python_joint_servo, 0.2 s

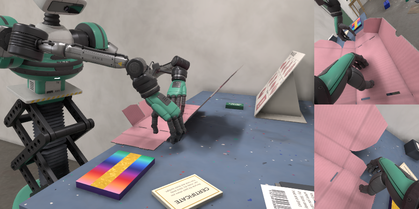R joints 105 11 -109 46 105 -49 22, 708 -33 814, -20 13 -97, 95 26 -16, 50, tips 15 14 124, 21 79 126, 4 79 125, -12 80 122, -27 82 109. L joints 53 40 -29 88 76 -80 -44, 578 201 798, 2 1 -100, -40 92 0, 51, tips 15 -14 125, 21 -80 125, 4 -79 125, -12 -80 122, -28 -82 109. Torso joints 167. Base. Camera 1110 -617 1089, -58 78 -25, 80 60 1
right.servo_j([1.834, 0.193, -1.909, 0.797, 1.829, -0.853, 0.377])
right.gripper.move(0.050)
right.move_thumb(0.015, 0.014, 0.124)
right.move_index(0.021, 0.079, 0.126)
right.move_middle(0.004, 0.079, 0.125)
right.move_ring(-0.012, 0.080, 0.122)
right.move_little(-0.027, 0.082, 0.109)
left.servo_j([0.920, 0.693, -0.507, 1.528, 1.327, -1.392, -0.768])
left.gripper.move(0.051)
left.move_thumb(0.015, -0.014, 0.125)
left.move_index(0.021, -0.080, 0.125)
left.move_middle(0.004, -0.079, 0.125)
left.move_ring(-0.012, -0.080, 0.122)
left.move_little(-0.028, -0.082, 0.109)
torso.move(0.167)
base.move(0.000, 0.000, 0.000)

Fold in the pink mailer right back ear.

right.servo_j([1.821, 0.106, -1.930, 0.709, 1.862, -0.863, 0.375])
right.move_middle(0.004, 0.080, 0.126)
left.servo_j([0.896, 0.685, -0.511, 1.502, 1.328, -1.368, -0.800])
left.gripper.move(0.036)
left.move_thumb(0.014, -0.017, 0.125)
left.move_index(0.021, -0.079, 0.125)
torso.move(0.168)
